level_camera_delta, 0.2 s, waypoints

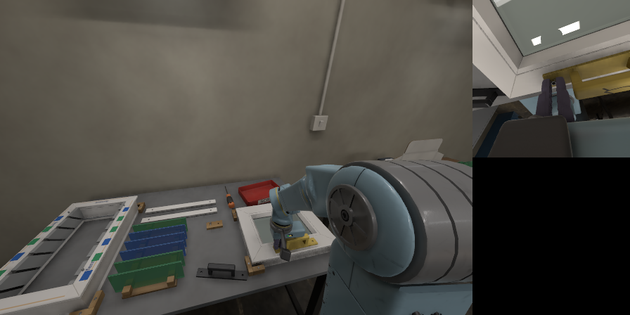R 142 493 379, 0 100 1, 99 0 11, 7. Camera 557, 0 40 92, 100 0 0

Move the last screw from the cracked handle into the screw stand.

R500500497500451500493
